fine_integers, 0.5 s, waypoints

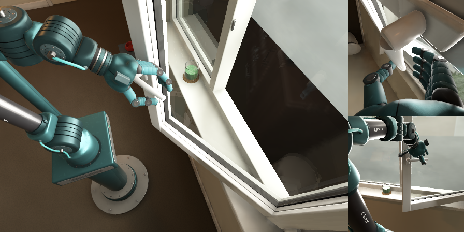R 407 -129 443, 72 -28 -63, 69 39 61, 39, tips 0 -32 144, 35 20 146, 12 24 146, -12 26 146, -35 25 146. Camera 352 -446 851, 15 48 -86, 95 -32 -1
40728,-12863,44288,13605,18204,2926,3901,0,-3240,14351,3455,2027,14574,1152,2387,14571,-1151,2577,14625,-3455,2500,14634

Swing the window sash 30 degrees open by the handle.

35684,-11778,47655,13544,18446,2797,6681,0,-4466,14382,3455,4660,14639,1152,4074,14639,-1151,4069,14663,-3455,4111,14655
